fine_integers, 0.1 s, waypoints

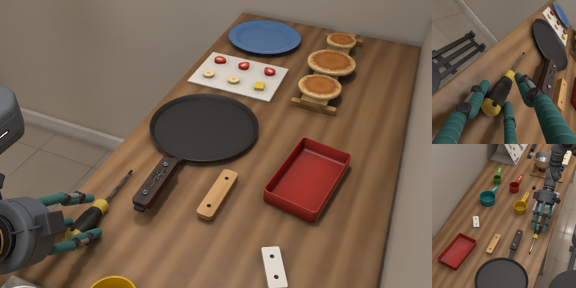R 340 71 34, -1 77 -64, -2 64 77, 55. Camera 758 -301 647, -30 70 -65, 91 40 1
34031,7142,3352,390,-28419,-13299,5518

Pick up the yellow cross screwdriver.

34024,7115,3166,327,-28537,-13209,5518
